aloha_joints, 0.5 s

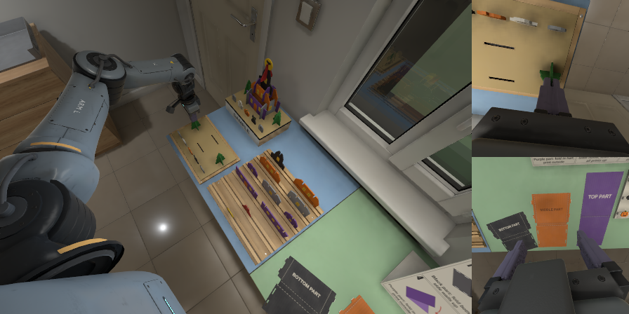R joints -35 129 8 125 -46 9 143, 371 -385 254, 0 0 -100, 0 -100 0, 94. L joints 76 61 -114 55 -56 14 81, 456 618 81, 0 0 -100, 16 99 0, 3. Torso joints 549. Base. Head 47 63. Camera 203 47 838, 31 34 -89, 74 -68 0
[1.333, 1.063, -1.983, 0.956, -0.985, 0.240, 1.405, 0.03, -0.606, 2.249, 0.148, 2.177, -0.810, 0.158, 2.504, 1.00, 0.549, 0.000, 0.000, 0.000, 0.828, 1.098]

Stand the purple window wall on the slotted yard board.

[1.331, 1.063, -1.983, 0.958, -0.982, 0.238, 1.407, 0.30, -0.605, 2.249, 0.148, 2.177, -0.810, 0.158, 2.504, 1.00, 0.549, 0.000, 0.000, 0.000, 0.827, 1.098]
